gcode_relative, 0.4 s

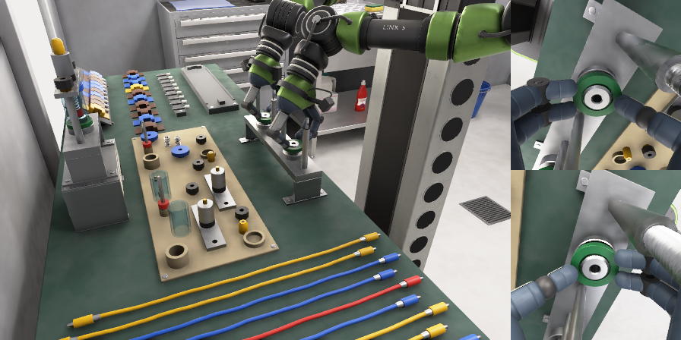R 272 -90 90, 0 0 -100, -91 -41 0, 32, tips 0 -25 130, 12 24 131, -12 25 131. L 273 73 90, 0 -1 -100, 94 33 0, 32, tips 0 25 129, 12 -24 131, -12 -25 130. Base. Camera 605 718 478, -30 -79 -53, -93 36 -2

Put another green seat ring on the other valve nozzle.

T1 G91 G1 X-0.6 Y0.1 Z-6.3 A0.0 B0.0 C0.0 S17.4
T2 G91 G1 X-0.1 Y-0.1 Z-6.2 A0.0 B0.0 C0.0 S17.6
